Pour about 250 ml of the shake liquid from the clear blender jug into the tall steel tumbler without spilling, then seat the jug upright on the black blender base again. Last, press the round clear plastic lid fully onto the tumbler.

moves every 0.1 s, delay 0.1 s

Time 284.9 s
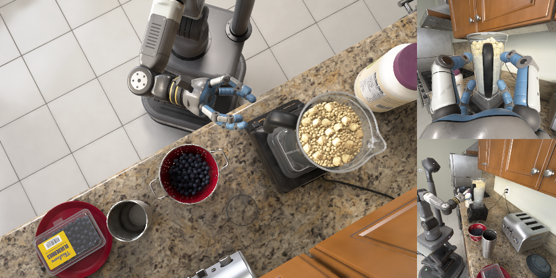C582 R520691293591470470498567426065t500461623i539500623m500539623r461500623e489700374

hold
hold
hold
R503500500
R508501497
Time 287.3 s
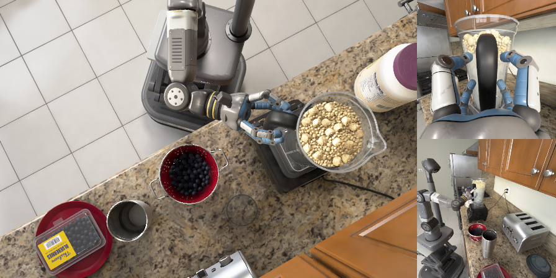C582 R539693285591470470498567426065t500461623i539500623m500539623r461500623e488701370

Rt500512500i488500500m500488500r512500500
Rt500513500i487500500m500487500r513500500
Rt500513500i487500500m500487500r513500500
Rt500512500i487500500m500488500r513500500
Rt500510496i485500494m500485494r515500494
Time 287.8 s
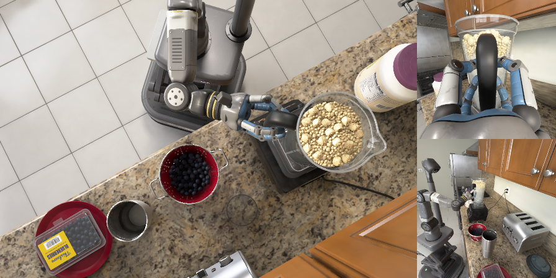C582 R539693285591470470498567426029t500479624i522500624m500522624r478500624e488701370

Rt500520488i470500481m500470481r530500481
Rt500522486i470500478m500470478r530500478
Rt500514492i481500489m500485491r515500490
Rt500515491i479500487m500483489r516500489
Ri479500486m500482488r516500488
Ri478500485m500482487
Ri479500486r516500488
Rt500514492i480500487m500483488r515500489
R497501501499500498500
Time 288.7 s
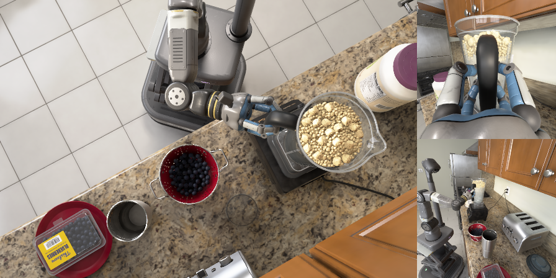C582 R540693285591470470498567426004t500489619i510500619m500506617r495500616e488701370

R497501501499500496500t500513493i481500488
R498501501498500493500
R499500501497500490500i482499489m500484488r514500490
R499500501496500488500i482499489m500485489
R500501501496500486500
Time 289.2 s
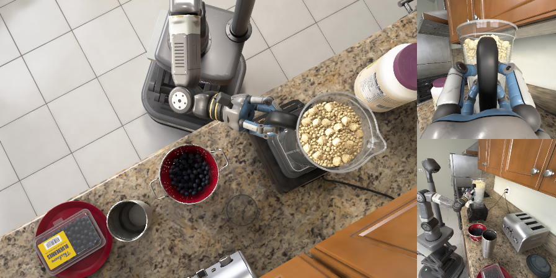C582 R540692285586457472507563423004t500489620i510500619m500506617r495500617e488701367

R500501501495500486500
R500501501495500486500
R500501501496500486500i482499490m500485490r514500491
R500501501496500486500i482499490r513500491
R501501501495500487500i482499490
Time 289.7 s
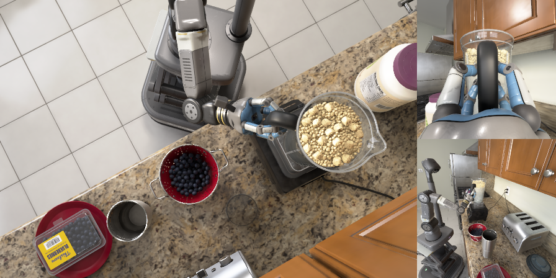C582 R541691285572435476522554418004t500489619i510500619m500506617r495500617e490702361

R501500501496501487500t500511494i483499490m500486491r512500492
R500499501497501490500i482500489
R500497501497500493500m500487492r511500493
R500496501498500495500i483500490m500488492
R500494501498500495500t500510495r510500494
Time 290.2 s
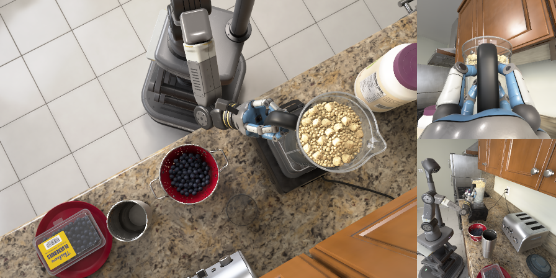C582 R541691285563425479528547417004t500489619i510500619m500506618r495500617e492703356

Ri484500491m500489493
Ri485500491
Rt500509495r509500494
Rt500509496i486500492m500490494
R500494501t500512493i482500488m500486490r513500491
R500492501497501495500t500521485i470500475m500474478r524500479
R500491501t500525480i466500467m500470470r528500471
R500489501i467500468
R500487501i468500470
R500485502t500523482r527500472
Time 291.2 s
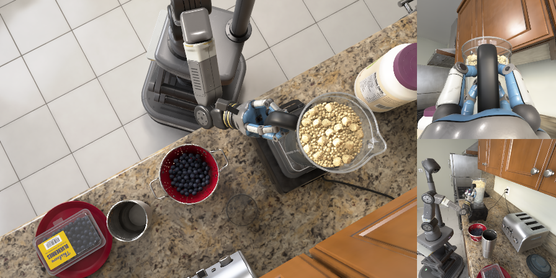C582 R541690284563425478528548417001t500491618i508500618m500505617r496500617e492703357

R499483503
R497481504
R496480504
R495477504
R494475504
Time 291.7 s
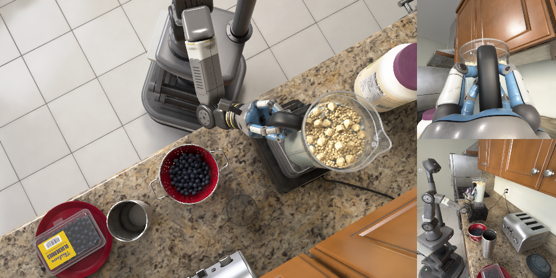C582 R542687284563425477528549417000t500492617i508500617m500505617r496500617e491702359

R495474504495501496500
R497468503
R498472503496500496500
R499479504
R500488504497500495500
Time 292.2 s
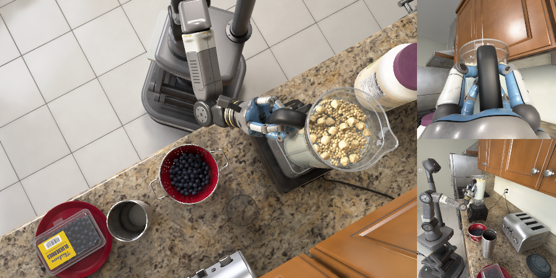C582 R541679284564426478527549417000t500492617i508500617m500505617r496500617e491702361

hold
hold
hold
hold
hold
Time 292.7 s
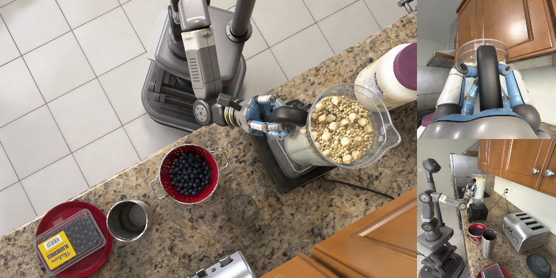C582 R541678284564427478527548417000t500492617i508500617m500505617r496500617e491702362

hold
hold
hold
hold
hold
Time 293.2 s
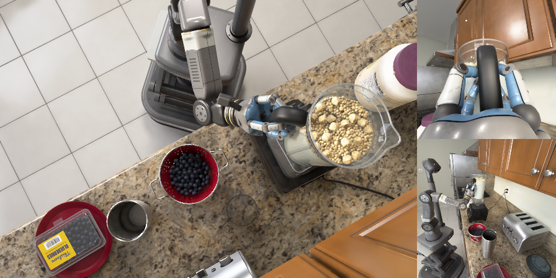C582 R541678284564427478527548417000t500492617i508500617m500505617r496500617e491702362

hold
hold
hold
hold
hold
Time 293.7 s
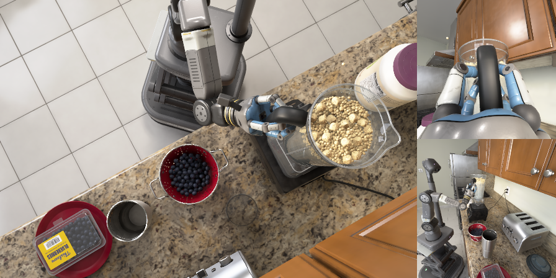C582 R541678284565427478527548417000t500492617i508500617m500505617r496500617e491702362

hold
hold
hold
hold
hold
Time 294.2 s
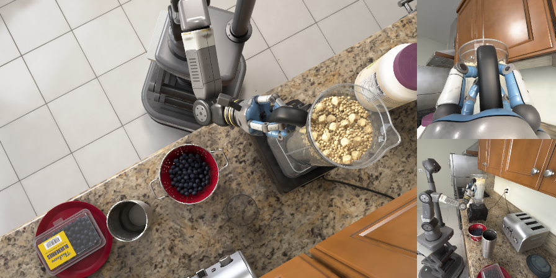C582 R541678284565427478527548417000t500492617i508500617m500505617r496500617e491702362

hold
hold
hold
hold
hold
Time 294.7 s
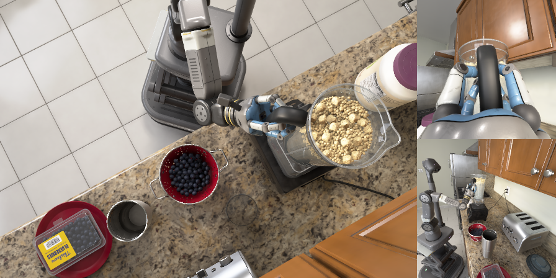C582 R541678284565427478527548417000t500492617i508500617m500505617r496500617e491702362

hold
hold
hold
hold
hold
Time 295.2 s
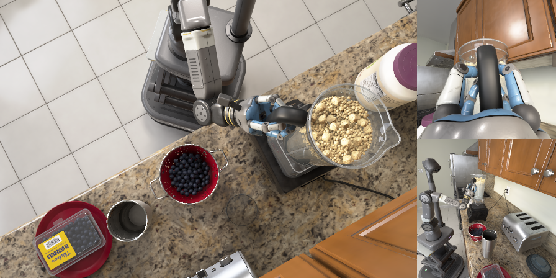C582 R541678284565427478527548417000t500492617i508500617m500505617r496500617e491702362

hold
hold
hold
R498491502
R496490502
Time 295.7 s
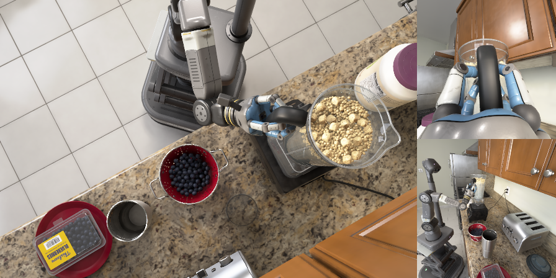C582 R541678284565427478527548417000t500492617i508500617m500505617r496500617e490702362

R494490502498501493500
R491490502498502493500
R488490502498503493500
R485489502497503491500
R481490502497503490500
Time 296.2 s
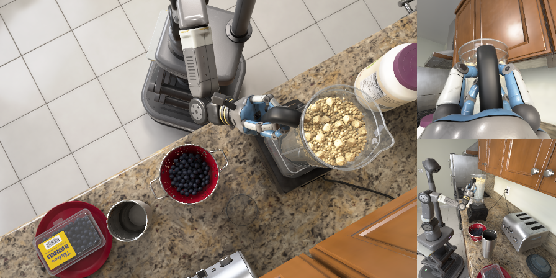C582 R537677284563426476525548416000t500492617i508500617m500505617r496500617e490702363

R478492501498504491500
R474493501498505492500
R470492501498506492500
R467492501497507491500
R464492502497508491500
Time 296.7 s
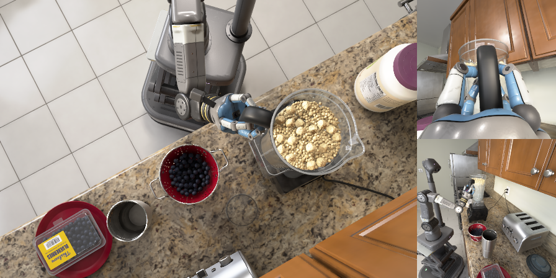C582 R525678284557423471520547414000t500492617i508500617m500505617r496500617e489701366

R461492502497509492500
R459492501497509492500
R458492501497509492500
R457491501497510493500
R456492502497511493500
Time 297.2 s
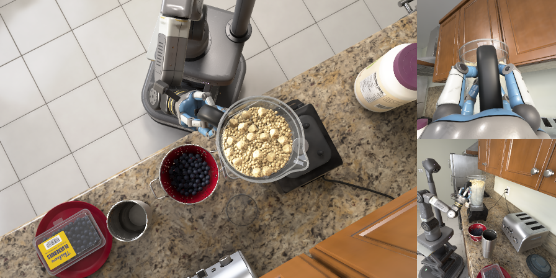C582 R501678284548422461506547412000t500492617i508500617m500505617r496500617e487701370

R456493502496511493500
R516492501499496499500
hold
hold
hold
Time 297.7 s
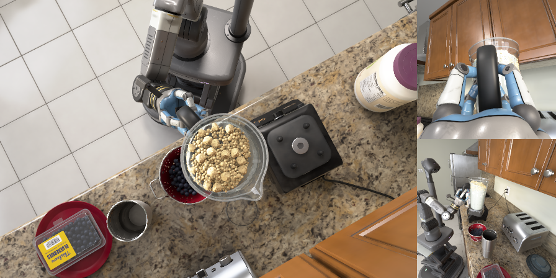C582 R498679283549425457502551414000t500492618i508500617m500505617r496500617e488701371

R497492503
R495493501
hold
hold
hold
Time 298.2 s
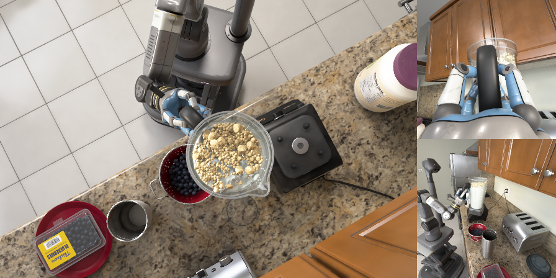C582 R498679283549425456502551414000t500492618i508500617m500505617r496500617e488701371

hold
hold
hold
hold
hold
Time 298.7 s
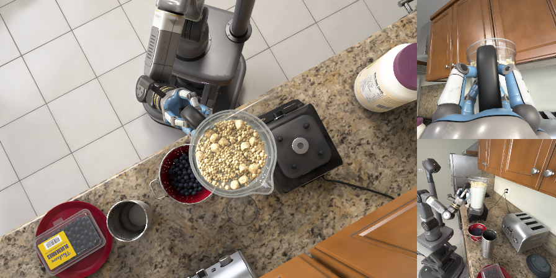C582 R498679283549425457502551414000t500492618i508500617m500505617r496500617e488701371

hold
hold
hold
hold
hold
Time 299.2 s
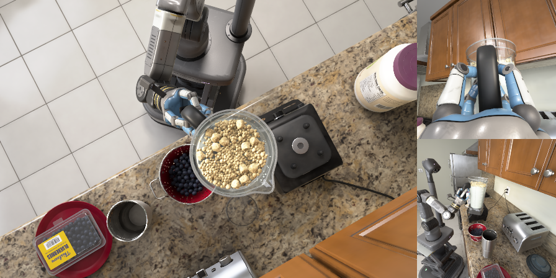C582 R498679284549424457503551414000t500492618i508500617m500505617r496500617e488701371

hold
hold
hold
hold
hold
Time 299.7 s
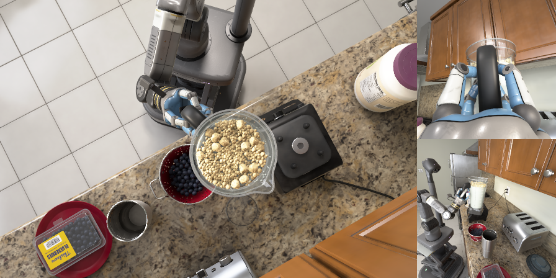C582 R498679284549424457503551414000t500492618i508500617m500505617r496500617e488701371

hold
hold
hold
hold
hold
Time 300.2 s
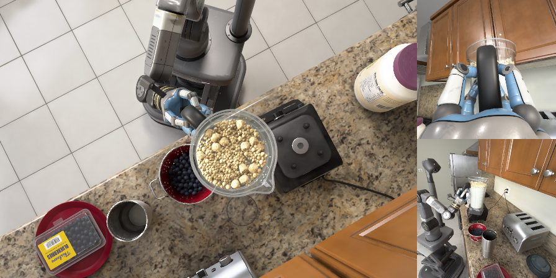C582 R498679284549424457503551414000t500492618i508500617m500505617r496500617e488701371

hold
hold
hold
hold
hold
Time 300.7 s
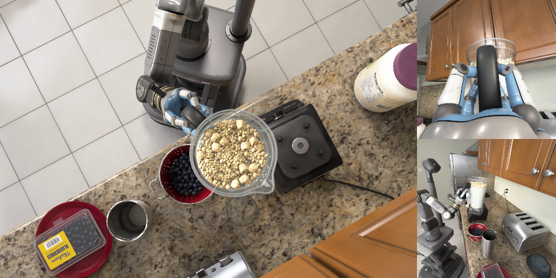C582 R498679284549424457503551414000t500492618i508500617m500505617r496500617e488701371

hold
hold
hold
R499492502
R497492502
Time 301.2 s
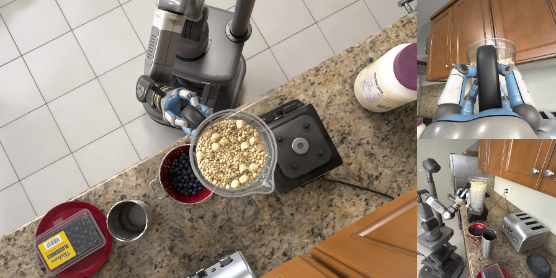C582 R498679284549425457503551414000t500492618i508500617m500505617r496500617e488701371

R495491502495501496500
R494491502
R492491502494502495500
R490492501495503495500
R487492501495503496500
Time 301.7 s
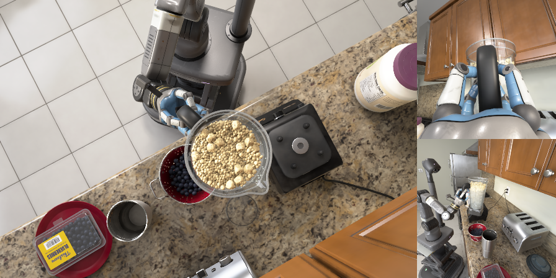C582 R496679284548424456501551414000t500492618i507500617m500505617r496500617e488701371

R484492501493503496500
R482492502493504495500
R481493502494504495500
R479495502495504496500
R478496502495505497500
